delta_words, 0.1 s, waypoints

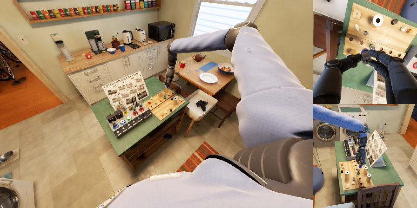R 136 670 862, -1 100 1, -56 1 -83, 14, tips 0 -18 175, 15 18 177, -15 20 177. Base. Head -17 49. Camera 1728, 1 76 65, 100 -1 0

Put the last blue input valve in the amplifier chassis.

R left 51 up 9 near 43 tipnear 1 ccw 4 close 14t500527486i500478490m500476490 B500500500 E501500
